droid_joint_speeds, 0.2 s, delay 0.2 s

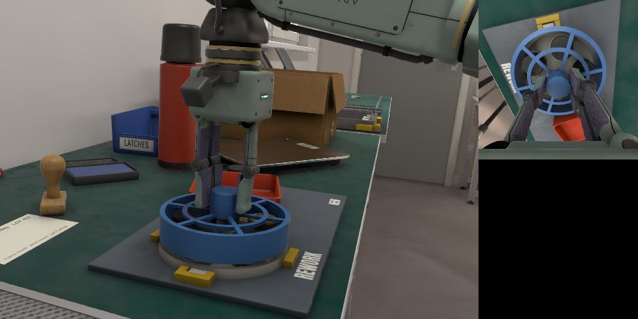R joints -96 112 78 90 67 101 -92, 578 372 81, 0 0 -100, 100 6 0, 36. Torso joints 518. Camera 285 819 247, 51 -83 -23, -84 -54 6

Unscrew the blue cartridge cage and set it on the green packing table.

[0.01, -0.05, -0.04, 0.00, 0.05, 0.04, -1.84, 1.00, 0.003]
